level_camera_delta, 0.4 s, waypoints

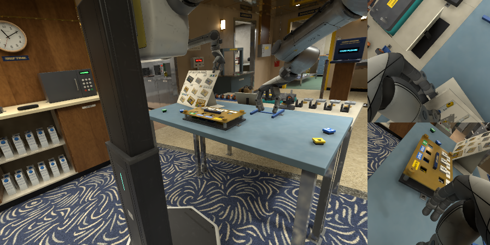R 341 226 733, 0 100 0, -53 0 85, 43, tips 14 21 134, 26 81 135, 7 81 135, -11 44 71. L 219 91 1292, -44 87 -24, -76 -50 -42, 13, tips 16 -35 134, 26 -63 136, 7 -66 135, -11 -44 71. Base. Camera 1196, -3 33 94, 100 9 0

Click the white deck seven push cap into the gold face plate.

R500500500500500500501t500500500i500500500r501500500 L512500494500496500487t502492500i500508499m500508500r500500500 B500500501
